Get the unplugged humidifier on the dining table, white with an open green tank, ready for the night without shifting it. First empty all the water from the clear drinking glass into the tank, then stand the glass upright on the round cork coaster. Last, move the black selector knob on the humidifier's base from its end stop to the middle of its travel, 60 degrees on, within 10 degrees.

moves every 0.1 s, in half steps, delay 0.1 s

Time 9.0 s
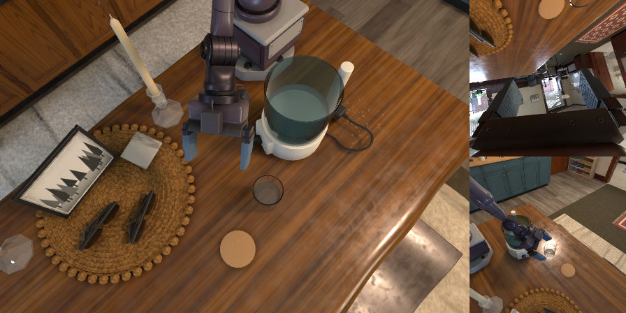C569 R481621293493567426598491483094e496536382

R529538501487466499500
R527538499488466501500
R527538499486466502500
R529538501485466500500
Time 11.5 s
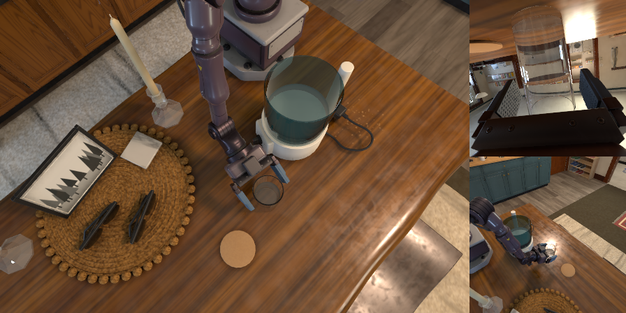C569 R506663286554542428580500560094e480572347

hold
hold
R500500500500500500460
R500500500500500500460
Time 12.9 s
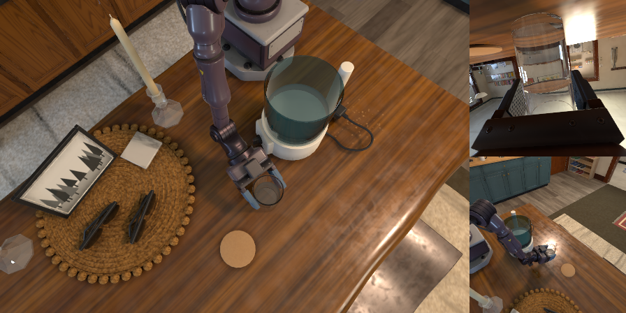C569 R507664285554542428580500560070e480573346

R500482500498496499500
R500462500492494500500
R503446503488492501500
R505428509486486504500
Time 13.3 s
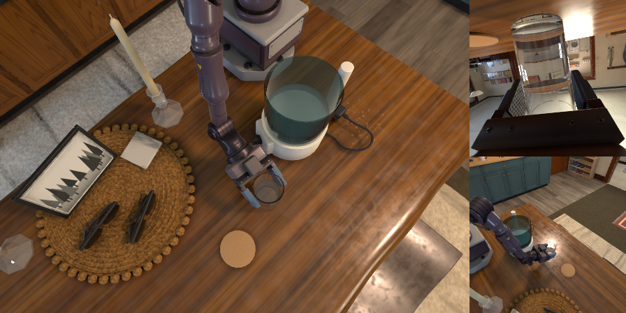C569 R507659286557540428578503563069e480570348

R508414516485480504500e513442534
R514406523485478506500
R520402530486476510500
R522402538487472512500
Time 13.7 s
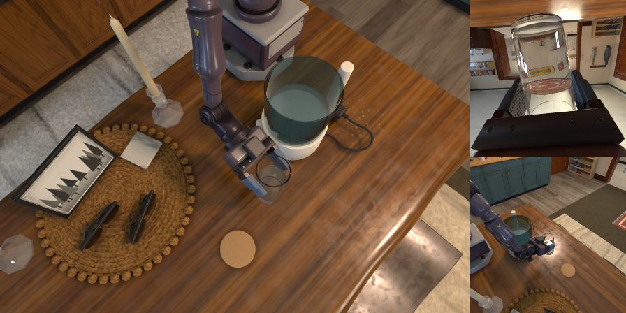C569 R509640290565536433567513573069e482558356

R526406543489472513500
R526414543490474515500
R527424540491474515500
R522438536495478512500
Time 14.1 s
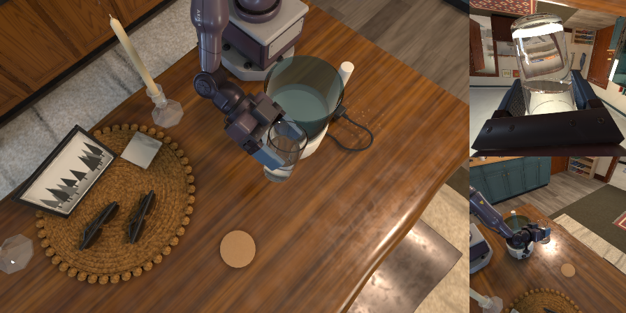C569 R515620299574539444549526583070e488544370

R518452530496484509500
R513468519495488505500
R507480511497492503500
R503490505
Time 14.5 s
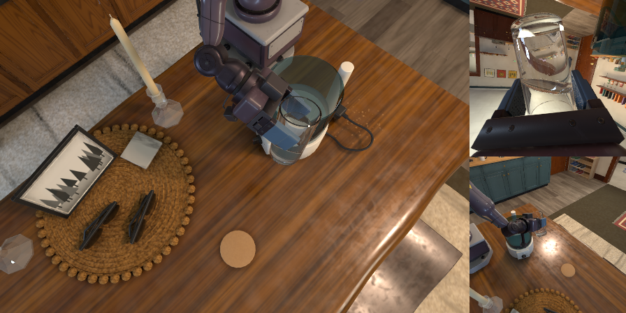C569 R518611305577542452538531587070e492537379

hold
R500498500
hold
hold
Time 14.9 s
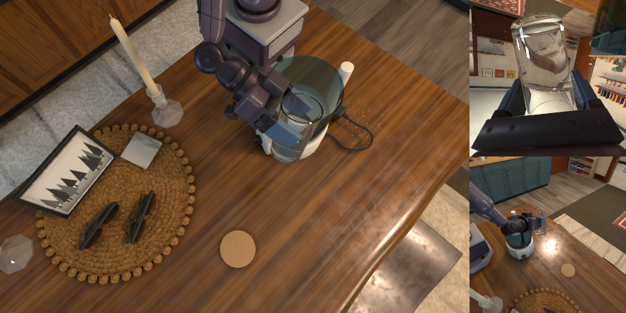C569 R518611305577542453537531588070e493537380

R501494502496498501500
R502492508493496504500
R502488516487494507500
R504484522480490511500
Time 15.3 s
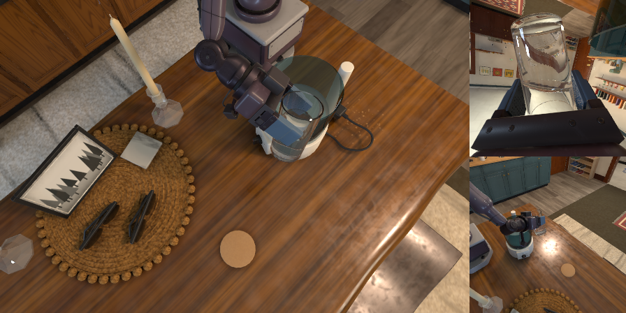C569 R519610306577542453534535587069e493537381

R507484527477486514500
R508488529473486515500
R507494527471486516500
R507500525472484518500
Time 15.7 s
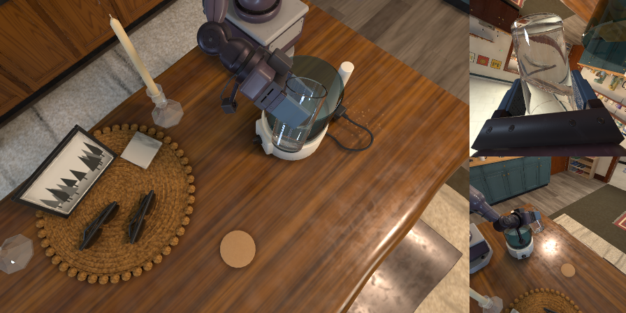C569 R520607312577542452521554581069e495534387

R506506521474484517500
R504510515475486515500
R505510509476486512500
R504510507478488512500
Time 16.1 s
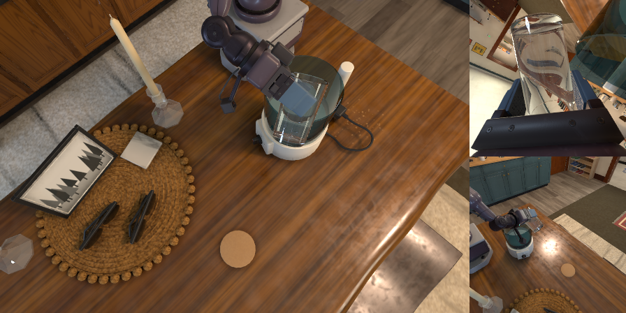C569 R522609316577542452504571570070e496533389

R503508505478490512500
R502508501480490510500
R504506501482490509500
R504504501481492507500
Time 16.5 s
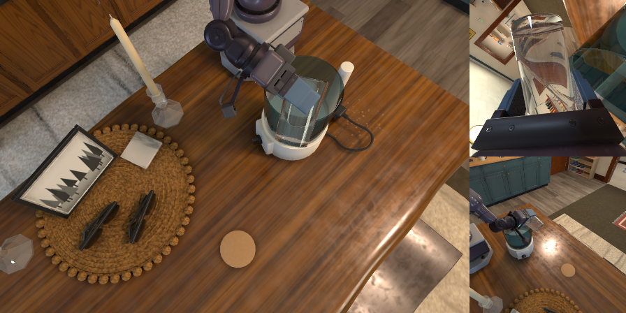C569 R522611317578541452493581558070e495534388

R505502503481492505500
R503502503481492505500
R503500503481492505500
R503500503478492504500
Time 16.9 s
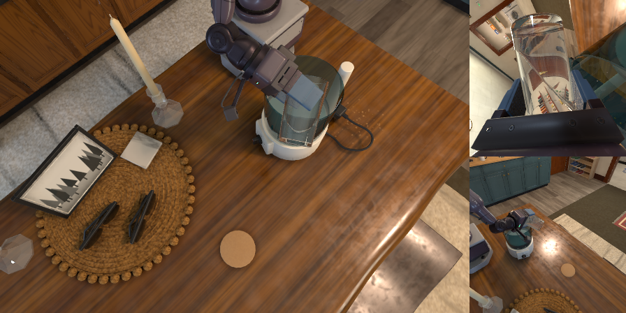C569 R523612318579538451486588546069e494534387

R505500505478494504500
R505500505480494503500
R503498505480492503500
R503498505480492501500
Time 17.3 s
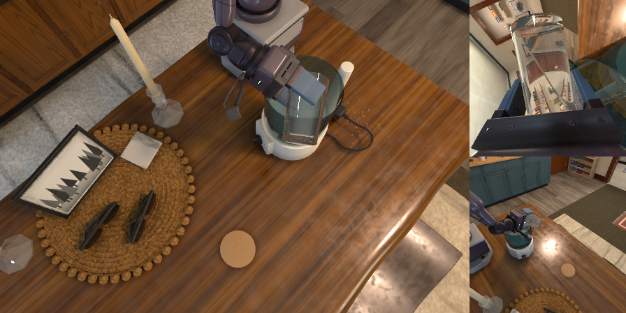C569 R524612318580533450481593530069e494535385

R504498507478494502500
R502498508478496502500
R502500508480496501500
R502498508480494501500
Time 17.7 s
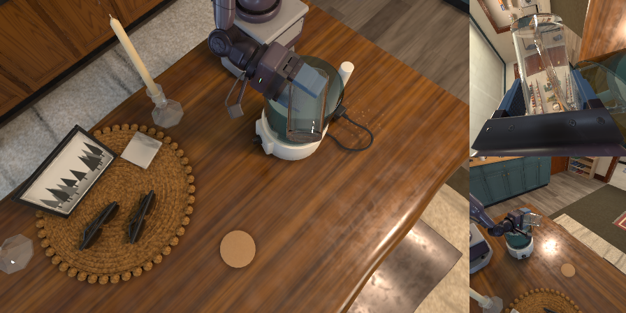C569 R525612320582526449478597514069e493535384

R502496508478494502500
R503494510476496502500
R503494512474496505500
R503492512472496505500
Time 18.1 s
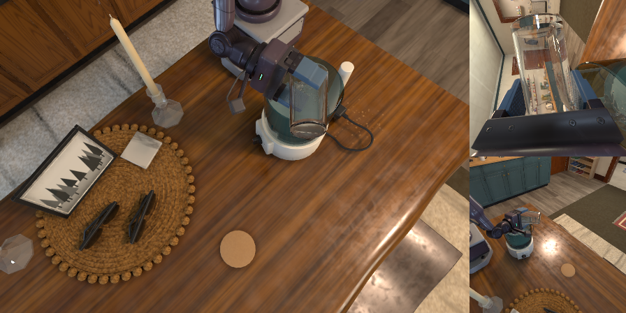C569 R526611322583518448476597496069e492536383

R504490514469494506500
R504492514467494509500
R501494512470496512500
R501494510476498511500
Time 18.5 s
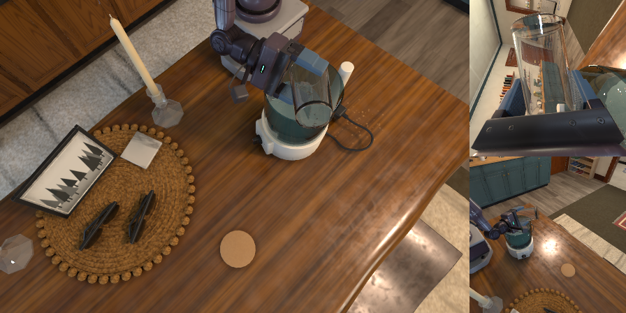C569 R526609325585511448471592473069e491536382

R502496506484498508500
R501498504491498505500
R501498502
R500498500498500501500
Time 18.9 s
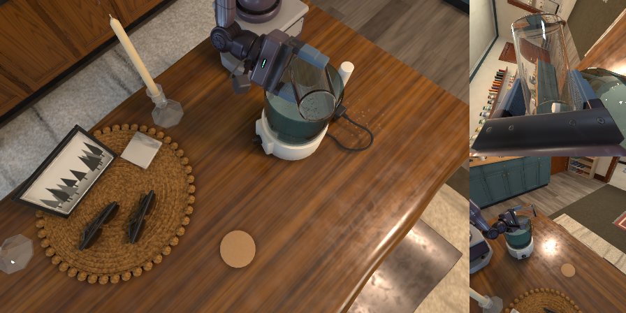C569 R527609326585511448466586463069e492536383

hold
hold
hold
hold
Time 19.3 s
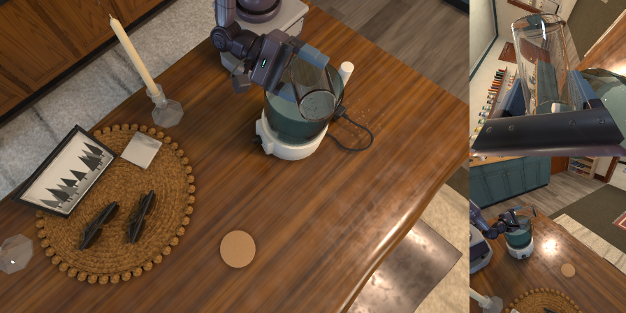C569 R527609326585511448466586462069e492536383

hold
hold
hold
R497500495501502498500
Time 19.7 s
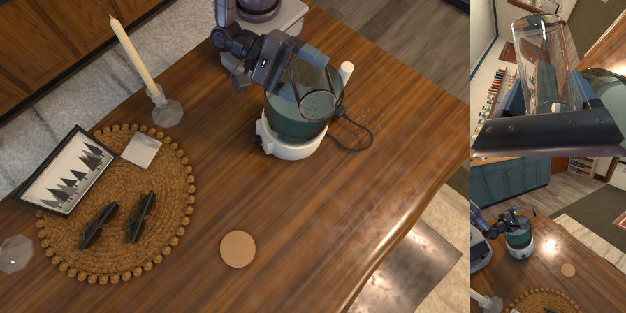C569 R527609326585511448466586462069e492536383

R492500486505504495500
R485500473512506491500
R478502462520508489500
R473502451523512486500
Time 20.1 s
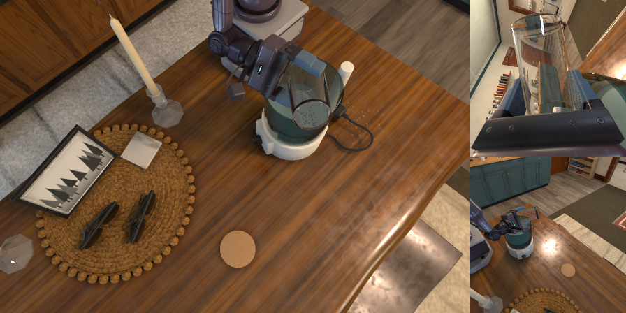C569 R524609322583510446469590470069e491537382

R469502444526514483500
R468504442528512480500
R466504443528512480500e493516473
R467506445528514482500
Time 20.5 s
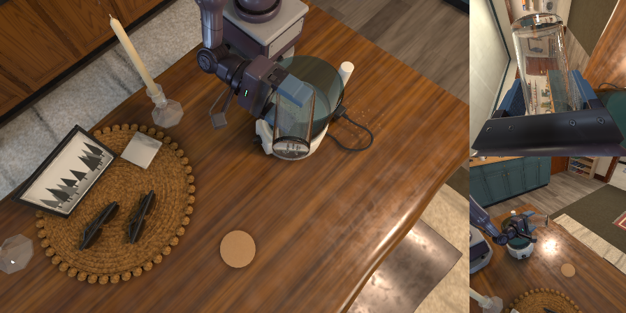C569 R517610310580511441481598492069e487540377

R471506446526514483500
R472508448526514481500
R472512449528514480500
R473514451528514482500
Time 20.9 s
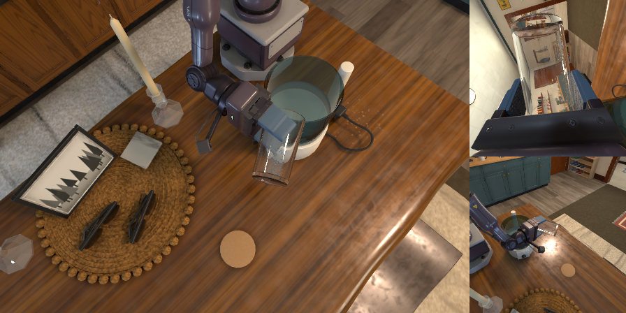C569 R511612298575513435496599515069e486543371

R473516453526514483500
R474518455526514481500
R476520457528514480500
R479522458528512480500
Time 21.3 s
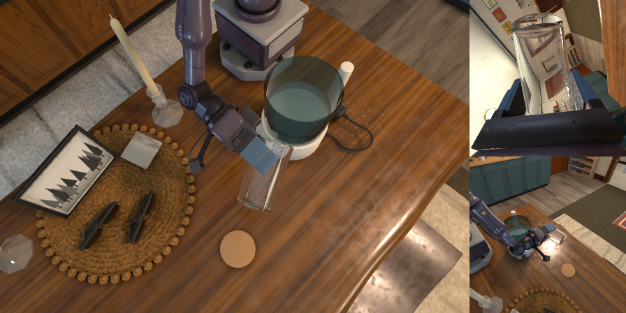C569 R505616287570517431513593535069e483548366

R480526462528512480500
R480528464528514480500
R482530463526514483500
R484532465526512483500
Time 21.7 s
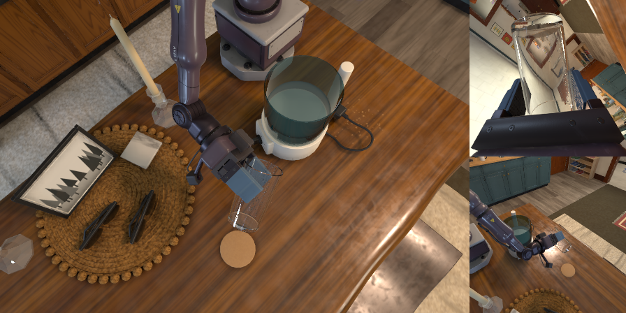C569 R500622279566522429530579553069e481553361

R484532469528512480500
R482534470528514480500
R484534469526514481500
R485534469526514481500
